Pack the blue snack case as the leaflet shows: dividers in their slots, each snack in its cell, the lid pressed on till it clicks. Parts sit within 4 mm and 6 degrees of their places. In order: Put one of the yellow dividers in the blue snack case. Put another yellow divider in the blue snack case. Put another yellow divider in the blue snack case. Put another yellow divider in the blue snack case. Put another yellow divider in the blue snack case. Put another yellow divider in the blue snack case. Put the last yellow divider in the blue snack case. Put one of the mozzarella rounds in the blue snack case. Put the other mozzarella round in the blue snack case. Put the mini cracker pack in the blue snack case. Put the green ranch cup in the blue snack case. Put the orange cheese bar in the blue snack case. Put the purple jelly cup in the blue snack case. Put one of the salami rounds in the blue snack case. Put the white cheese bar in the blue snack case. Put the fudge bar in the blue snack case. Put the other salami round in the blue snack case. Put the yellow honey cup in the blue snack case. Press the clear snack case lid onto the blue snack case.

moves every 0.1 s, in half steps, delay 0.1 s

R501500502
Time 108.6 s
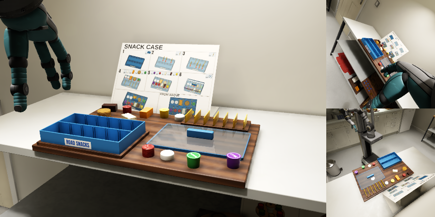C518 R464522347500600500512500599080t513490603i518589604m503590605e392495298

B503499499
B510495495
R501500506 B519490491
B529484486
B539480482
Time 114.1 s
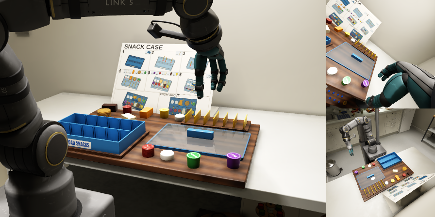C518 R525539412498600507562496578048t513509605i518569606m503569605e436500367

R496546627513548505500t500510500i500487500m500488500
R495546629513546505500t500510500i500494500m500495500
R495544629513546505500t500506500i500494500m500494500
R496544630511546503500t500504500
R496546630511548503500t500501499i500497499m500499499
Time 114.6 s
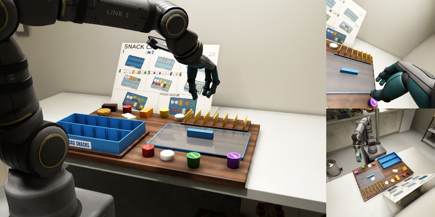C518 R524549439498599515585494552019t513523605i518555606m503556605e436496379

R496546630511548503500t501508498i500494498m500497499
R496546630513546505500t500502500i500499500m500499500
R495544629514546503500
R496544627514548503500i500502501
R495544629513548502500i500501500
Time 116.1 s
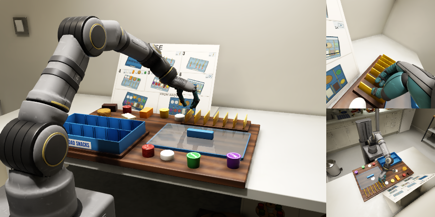C518 R522577508512594531593500463013t513527605i518552605m503552605e456513433

hold
hold
hold
R503498500
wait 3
R503512500
R504528502t500503500i500497500m500497500
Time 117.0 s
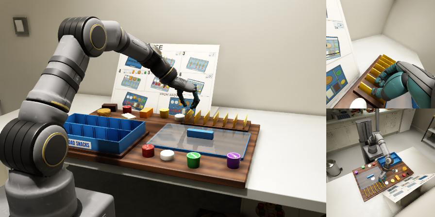C518 R522577508513594532593500464013t513527605i518552605m503552605e457513433

R504542502t500505500i500495500m500495500
R504546502t500505500i500495500m500495500
R501534501t500505500i500495500m500495500
R500518500t500505500i500495500m500495500
Rt500505500i500495500m500495500
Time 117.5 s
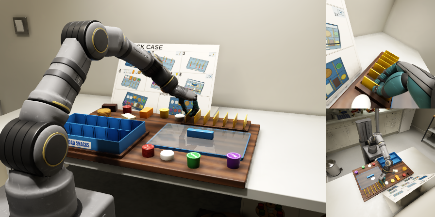C518 R523585509513594532593500464001t513532605i518546606m503546606e457515436

Rt500503499i500497499m500499499
Rt501509496i499494497m500498498
Rt501515493i499491495m500496497
Rt502517492
Rt502518493i499490495m501494498
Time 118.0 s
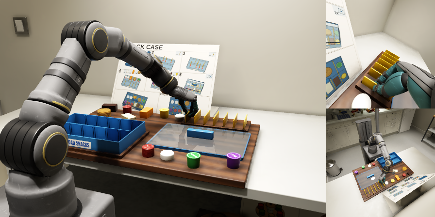C518 R523585509512594532593500464000t513534604i518544606m503545605e457515436

Ri499489495
Rt501516494i499488495
R500482500
R500452500
R486424497
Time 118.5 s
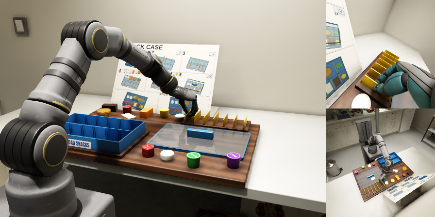C518 R522583509513594532593500464000t513535604i518544605m504545606e457514435

R461410490497500500500
R428420485496500498500
R399444477
R379468474496500498500
R366486469496500498500
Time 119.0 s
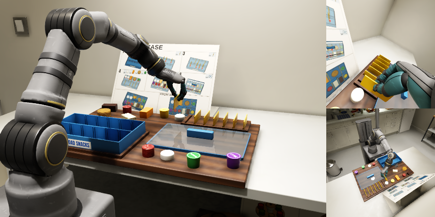C518 R507568505513594530593498464000t513534604i518544605m504545606e449506427

R362496468493500498500
R361500469
R361500469494500500500
R361500469494502500500
R361500469493500498500
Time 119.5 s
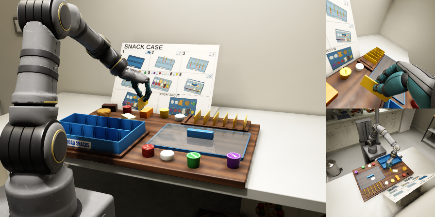C518 R478567499515595527593496464000t513535604i518544605m504545606e440501419

R361502469493500498500
R361502469
R365504471494500500500
R379510474
R402522477494502500500
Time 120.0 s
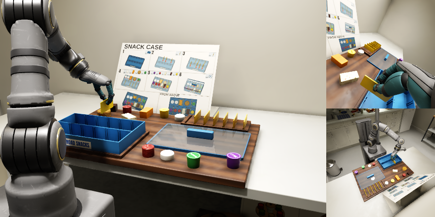C518 R452568493516596524593494464000t513535604i518544605m504545606e435499416

R433524484
R465518492m500493496
hold
hold
hold
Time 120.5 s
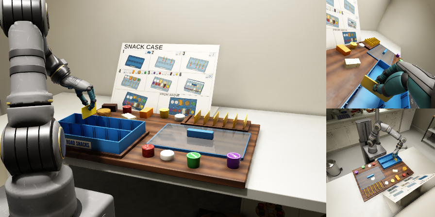C518 R441571491516596522593493464000t513534604i518544605m504544605e432501418

R500502500496500498500
R499504501492500497500
R497508503
R500510503
R501510501
R501510499t502516494
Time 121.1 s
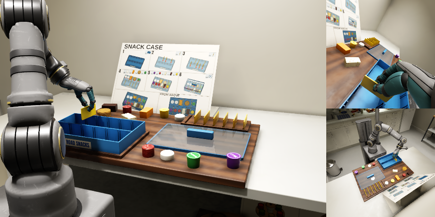C518 R440573491517597519593490464000t513534604i518544605m504544605e431502421

R501512499
R503512500
R503510503
R503508503
R501508501503500500500
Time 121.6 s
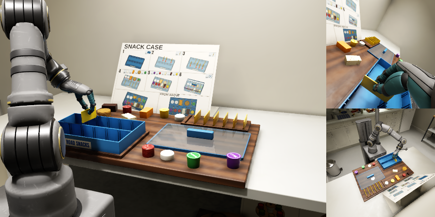C518 R441575491517597518593490464000t513534605i518544605m504544605e431502421

R501510499
R501510499504500499500
hold
hold
hold
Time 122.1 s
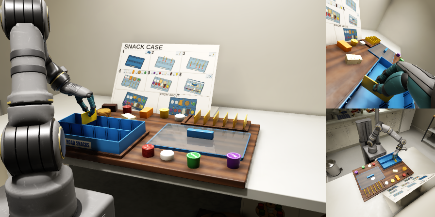C518 R440577491518596520593490464000t513534605i518544605m504544605e431502421

hold
R501508499506500497500
R502518496511498497500
R502526496513498496500
R502528496511498497500
R501528499
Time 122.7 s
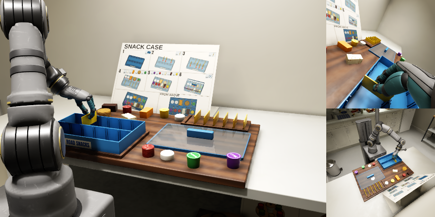C518 R440580490520595526593491464000t513534605i518544605m504544605e430502421

R501526499
R501520499
R501516499
hold
hold
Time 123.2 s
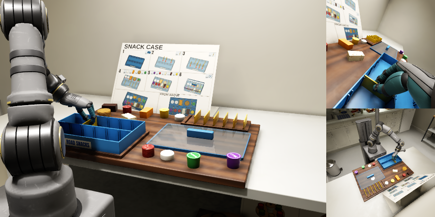C518 R440584490520594528593491464000t514534605i518544605m504544605e430503422

R501502501
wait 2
R503500500t501512495i499492497m499495498
Rt500504499i500497499m500498499
Rt500499500i500501500m500501500
R501500501t500499500i500501500m501501500
Rt500498500i500502500m501502500
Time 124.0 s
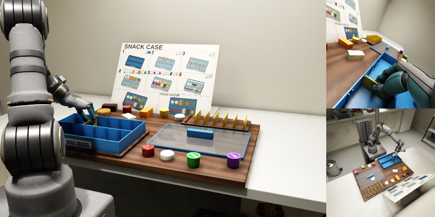C518 R440585490520594528593491464000t514533605i518545606m504545605e430503422

Rt500498500i500502500m500502500
Rt500494500i500506500m500506500
hold
Rt499496500m499504500
R503484500i499502500m499502500
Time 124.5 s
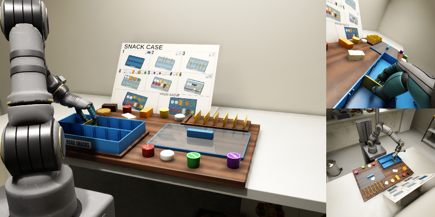C518 R440585490520594528593491464009t513528605i518550606m505550605e430503422

R506456500
R525438504
R555434509501500501500
R589450512500502503500
R613470517501502504500
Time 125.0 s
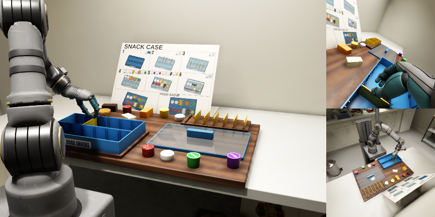C518 R443577491519594528593491464013t513527605i517552606m504552605e432501419

R624486520
R630494521503500503500
R631496522
R631498522503500503500
R631500522
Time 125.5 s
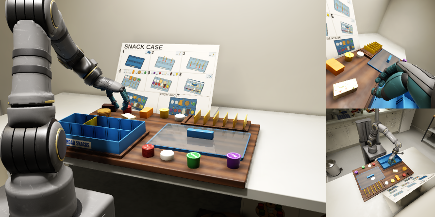C518 R468573495517594529593494463013t513527605i517552606m504552605e437500417

R631500519503500503500
R631500519
R630500521503498503500
R631500522
R631500522503500503500
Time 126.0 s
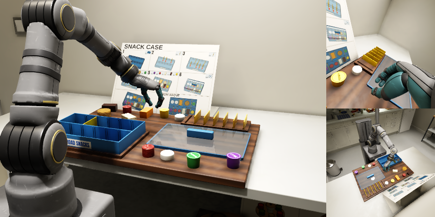C518 R498573500515594530593497464013t513527605i517552606m504552605e445503424

R630500521503500503500
R624504520
R611512519503500503500
R592524515
R565528510
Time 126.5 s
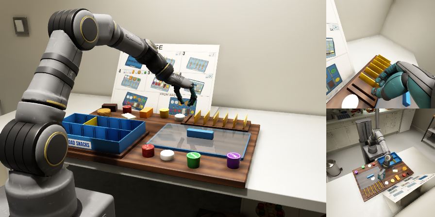C518 R522573504513594530593499463013t513527605i517552606m504552605e454510430

hold
hold
R503502500
hold
hold
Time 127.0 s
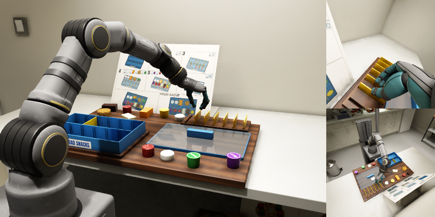C518 R530577505512594531593500463013t513527605i517552606m504552605e458514434

hold
hold
R499500501
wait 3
R503516500
R503534500t500504500i500496500m500497500
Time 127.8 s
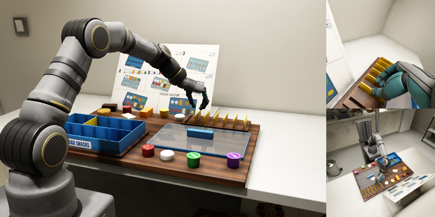C518 R529577506513594531593500463013t513527605i517552606m504552605e458514434

R503548500t500506500i500494500m500495500e510512507
R501548501t500506500i500493500m500495500
R501536499t500506500i500493500m500494500
Rt500506500i500494500m500494500
Rt500503499m500499499
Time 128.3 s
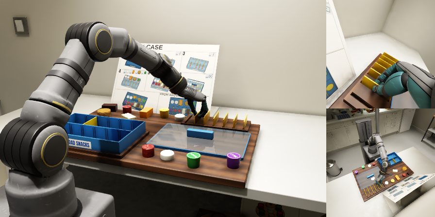C518 R530586506513594531593500463000t513533605i518545606m504546606e460516435

Rt501508497i500494498m500499499
Rt501515494i499491496m500498498
Rt502519492i499490495m500496498
R501500501i499490495
hold
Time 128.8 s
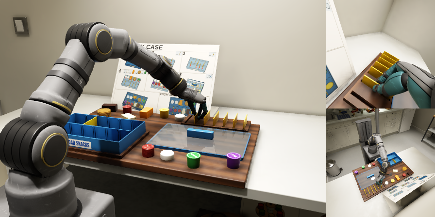C518 R530586505513594531593500463000t513533605i517543605m503544605e460516435

Rt502517492
Ri499491495
R500482500
R500452500
R486424497
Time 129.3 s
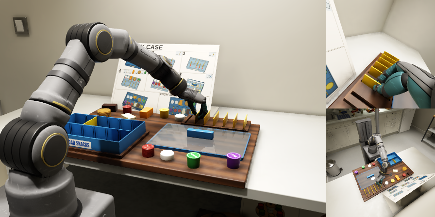C518 R530585506513594531593500463000t513535604i518544605m503545605e459515435

R466408491499500499500
R435416484
R406438476496500498500
R385464471494500500500t501515494i499488495
R371484468494500500500
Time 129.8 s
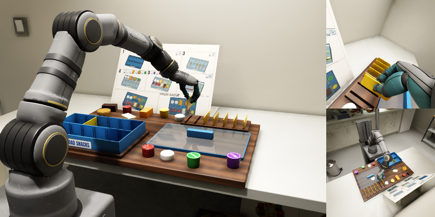C518 R521570504513594531593499464000t513535604i518544605m503545605e454508429

R367494467494500500500
R362498465494500500500
R362500465493500498500
R361500466
R364502467493500498500
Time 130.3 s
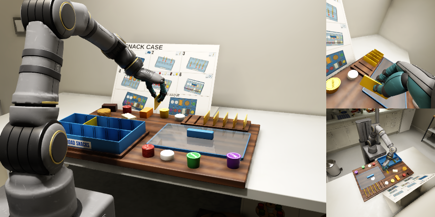C518 R493567497514595528593497464000t513534604i519543605m503545605e443501418

R364500467
R364502467494500500500
R368502468494500500500m501495497
R382510471
R404522478494500500500
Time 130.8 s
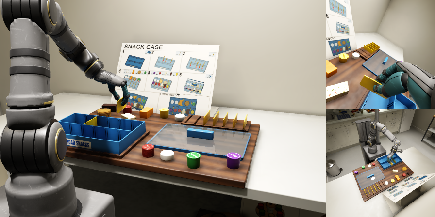C518 R462568489515596524593494464000t513534604i519543605m504545605e436498411

R435526484
R465520492
Rt502516494
hold
hold
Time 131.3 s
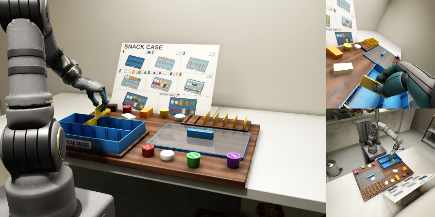C518 R451571486516596522593493465000t513534604i520543605m504546605e435498412

hold
hold
hold
hold
R504500499t503516493
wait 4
R500502503497508500500
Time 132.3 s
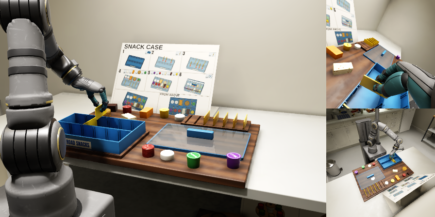C518 R451571486515596522593493465000t513534604i520543605m504546605e435498412

R500504503496516501500
R498508504493522501500
R500508503494522503500
R500510503496516501500
R501510501
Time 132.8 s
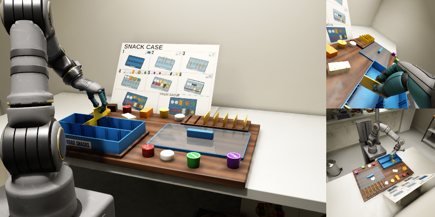C518 R451573487517597517589493454000t513534604i520543605m504546605e434500417

R503512500
R501512499
R501512499
R500510500
R501508501
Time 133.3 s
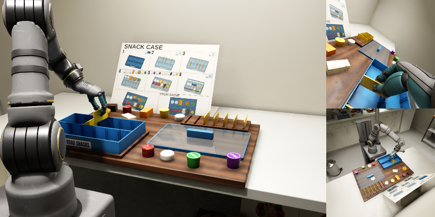C518 R451575487517597516587492452000t513534604i520543605m504546605e434501419

R503508503t504516494i497488495
R503510503503500500500
R503512500504500499500
R501510499
hold
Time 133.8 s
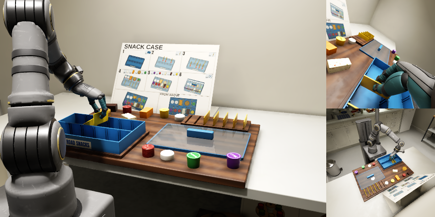C518 R451578487518597518587493452000t514534604i519544606m504546605e434501420

hold
hold
R501510499507498499500
R503520497513496496500
R502528496516496496500
R502530496511498497500
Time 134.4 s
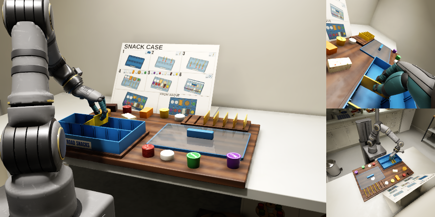C518 R451579487519596521588493453000t514534604i519544606m504546605e434501419

R501528499
R501526499
R503520500
R503516500
hold
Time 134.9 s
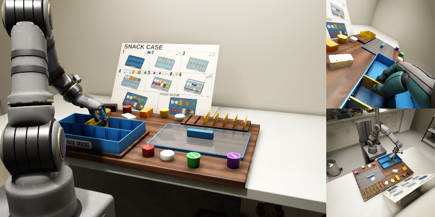C518 R451585486520595526588494453000t514534604i519544606m504546605e433501420

hold
R501502501500500500500
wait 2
Rt502508497i499494497m500498499
R501500501t500499500i500499500m500499500
Ri500501500m500501500
Rt500499500i500502500m500502500
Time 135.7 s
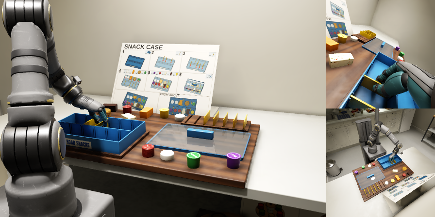C518 R451586486520594526588494453000t514533605i519545606m504546605e433501420

Rt500498500i500503500m500503500
Rt500498500i500503500m500503500
Rt500494500i500507500m500505500
Ri499506499
Rt499496500i499504500m499502501
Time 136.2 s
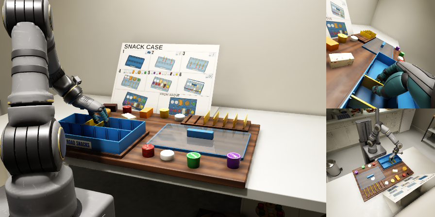C518 R451586486520594526588494453010t513528605i519551605m504552605e433501420

R503482500
R504452499m499500500
R525430504
R561428509501498501500
R597446518501496501500
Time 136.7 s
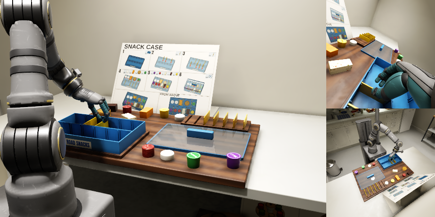C518 R454577487520594526588495453013t513526605i518552606m503552605e434499416

R622468522501494501500
R637484525501494501500
R642494525
R644498527503494500500
R644500527503494500500
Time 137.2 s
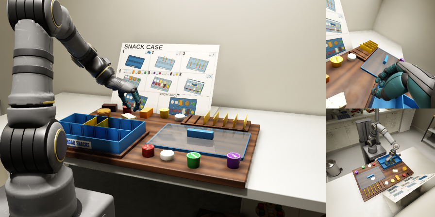C518 R481573492517595527590496457013t513526605i518552606m503552605e440500417

R644500527504494502500
R645500525504494502500
R645500525
R645500525503494500500e557532540
R642502525503494500500
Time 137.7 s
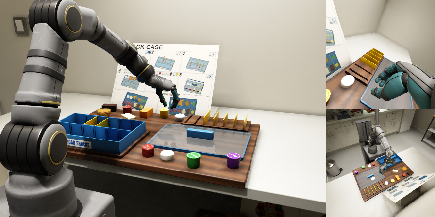C518 R508573497515594529591498460013t513526605i518552606m503552605e446503422

R639504525503494503500
R625512525
R604526520504496502500
R575530515
hold
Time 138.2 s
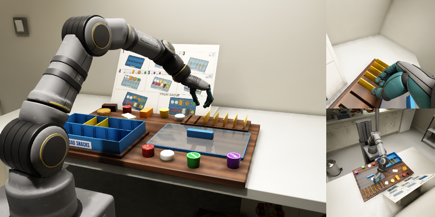C518 R535576502512594531593500463013t513526605i518552606m503552605e461514432

R517510503
hold
hold
hold
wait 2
R499500501
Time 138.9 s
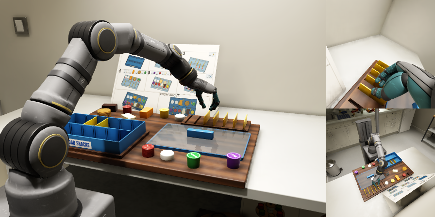C518 R538577503513594532593500463013t513526605i518552606m503552605e462515433

hold
hold
hold
R500518500
R500536500t500504500i500496500m500498500
R501548499t500506500i500493500m500495500
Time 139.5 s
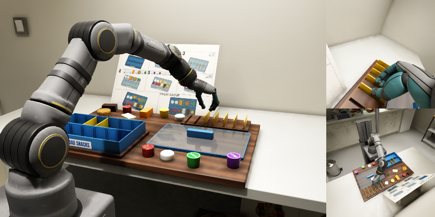C518 R537578503513594532593500463013t513526605i518552606m503552605e462515433

R501546499
R499532499500498500500t500506500i500493499m500495500
R499518499t500506500i500495499m500495500
Rt500504500m500495500
Rt500504499m500500499
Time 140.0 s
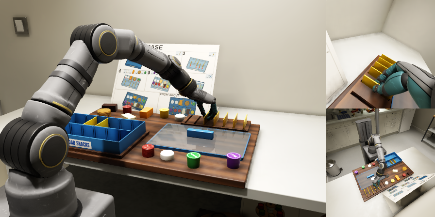C518 R537585503513594532593500464000t513533606i518545606m503545606e462517434

Rt501510496i499493497m500499498
Rt501516493i499490496m500497498
Rt502518492i498488495m501495498
hold
hold
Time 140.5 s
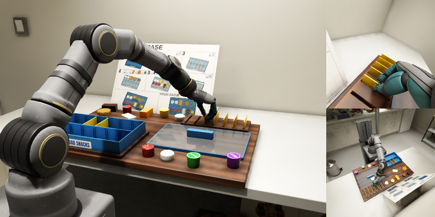C518 R537586503512594532593500464000t513535604i517544606m504545605e462517435

R500468500t502516494i500487495
R496436498
R478410491497500500500
R452408482496500498500
R419428472
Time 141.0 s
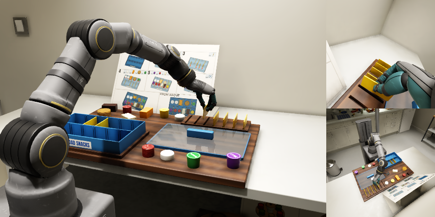C518 R534574501513594531593499464000t512534605i516544606m504545605e460512431

R395450462496500498500
R378474456494500500500
R371490451493500498500
R368498451493502498500
R367500450493502498500
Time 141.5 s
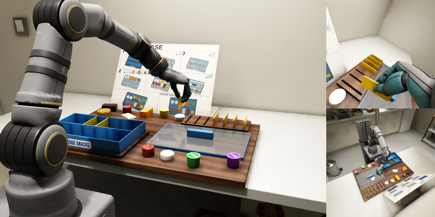C518 R510568492514595528593496464000t512534605i516544606m504545605e447501418

R366500451493502498500
R366500451493500498500
R370502453493500498500
R377506454494500500500
R396516460494500500500
